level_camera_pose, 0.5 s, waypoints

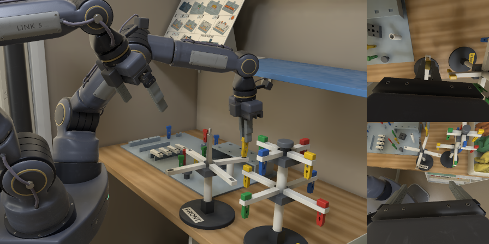R -86 192 840, 38 83 40, 72 0 -69, 110. L 194 363 1113, 9 99 8, 44 3 -90, 13. Base. Camera 597, 0 28 96, 100 -2 0
R478548460538583540572500431110 L549591528509599508544503410013 B500500500

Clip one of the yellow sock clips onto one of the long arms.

L548594528509599507544502410007
